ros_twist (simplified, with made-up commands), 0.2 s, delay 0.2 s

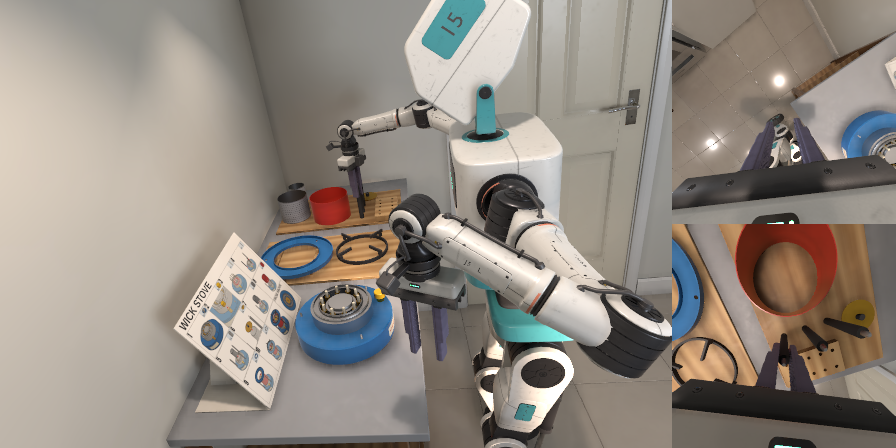R 494 -571 125, 0 0 -100, -42 -91 0, 17. L 220 420 257, 0 0 -100, 92 -39 0, 37. Base. Camera 182 1012 829, 23 -86 -45, -97 -17 -18

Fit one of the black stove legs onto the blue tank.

right_twist: {linear: {x: -0.055, y: 0.151, z: 0.132}, angular: {x: 0.04, y: -0.01, z: 0.59}}
right_gripper: {position: 0.007}
left_twist: {linear: {x: 0.000, y: 0.000, z: 0.000}, angular: {x: 0.00, y: 0.00, z: 0.00}}
left_gripper: {position: 0.037}
cmd_vel: {linear: {x: 0.000, y: 0.000}, angular: {z: 0.00}}
